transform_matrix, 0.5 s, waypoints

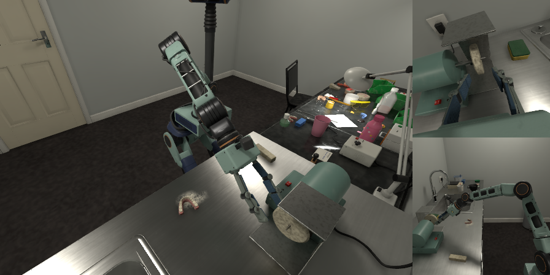R 666 -356 102, 79 -2 -61, -2 -100 0, 62. Camera 781 -691 550, -58 55 -60, 68 74 2
matrix: 0.611 -0.024 0.791 0.666 -0.011 -1.000 -0.022 -0.356 0.792 0.004 -0.611 0.102; gripper: 0.062

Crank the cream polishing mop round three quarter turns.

matrix: 0.722 -0.021 0.692 0.602 -0.014 -1.000 -0.015 -0.355 0.692 0.001 -0.722 0.172; gripper: 0.081
